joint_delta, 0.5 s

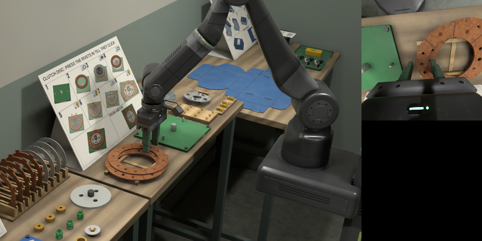R joints -28 45 94 0 40 29, 502 165 29, 0 0 -100, 2 100 0, 46. Torso joints 490. Base. Camera -200 1625 939, 34 -82 -45, -91 -42 7

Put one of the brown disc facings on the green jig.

R502488499500513498454 B500500500
